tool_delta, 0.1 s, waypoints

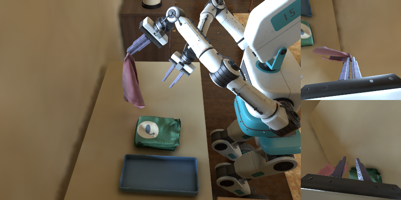R 54 876 979, -50 86 1, 73 43 -52, 40. L -117 629 925, -76 65 6, -65 -76 4, 8. Base. Camera 1790, -3 72 70, 100 5 0

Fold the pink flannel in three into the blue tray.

R466500502527488537500 L500500500500500500498 B500500500
